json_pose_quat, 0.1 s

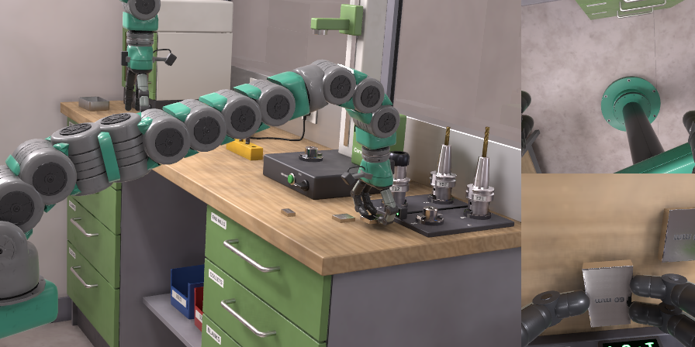R 812 -528 914, 17 1 -99, 33 94 7, 29, tips 0 -23 129, 12 24 130, -12 23 130. L 530 -54 1114, 0 0 -100, -52 -85 0, 126, tips 0 75 145, 12 -74 147, -12 -74 147. Camera -766 -1522 1460, 74 63 -24, 66 -75 5
{"right": {"position": [0.812, -0.528, 0.914], "rotation": [0.082, 0.168, 0.982, 0.020], "gripper": 0.029, "thumb": [0.000, -0.023, 0.129], "index": [0.012, 0.024, 0.130], "middle": [-0.012, 0.023, 0.130]}, "left": {"position": [0.530, -0.054, 1.114], "rotation": [0.000, 0.963, -0.271, 0.000], "gripper": 0.126, "thumb": [0.000, 0.075, 0.145], "index": [0.012, -0.074, 0.147], "middle": [-0.012, -0.074, 0.147]}}

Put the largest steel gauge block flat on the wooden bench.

{"right": {"position": [0.809, -0.529, 0.916], "rotation": [0.083, 0.168, 0.982, 0.020], "gripper": 0.015, "thumb": [0.000, -0.013, 0.125], "index": [0.012, 0.015, 0.127], "middle": [-0.012, 0.017, 0.127]}}
